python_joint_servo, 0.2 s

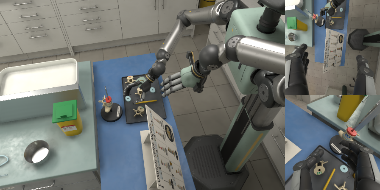R joints 40 50 -74 109 -8 -41 139, 602 -131 160, 72 29 -63, 58 -76 31, 47, tips 0 -33 145, 23 32 147, 0 32 146, -23 31 147. L joints 0 142 34 138 -34 38 -172, 393 146 541, 25 -26 -93, -97 -4 -25, 126, tips 0 76 145, 23 -74 147, 0 -74 147, -23 -74 147. Torso joints 934. Base. Camera 572 718 1274, -3 -61 -79, -99 10 -4
right.servo_j([0.699, 0.878, -1.291, 1.907, -0.141, -0.720, 2.423])
right.gripper.move(0.047)
right.move_thumb(0.000, -0.033, 0.145)
right.move_index(0.023, 0.032, 0.147)
right.move_middle(0.000, 0.032, 0.146)
right.move_ring(-0.023, 0.031, 0.147)
left.servo_j([0.008, 2.480, 0.601, 2.400, -0.598, 0.655, -3.009])
left.gripper.move(0.126)
left.move_thumb(0.000, 0.076, 0.145)
left.move_index(0.023, -0.074, 0.147)
left.move_middle(0.000, -0.074, 0.147)
left.move_ring(-0.023, -0.074, 0.147)
torso.move(0.934)
base.move(0.000, 0.000, 0.000)

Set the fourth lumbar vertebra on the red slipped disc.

right.servo_j([0.692, 0.926, -1.309, 1.878, -0.174, -0.523, 2.347])
right.move_middle(0.000, 0.031, 0.146)
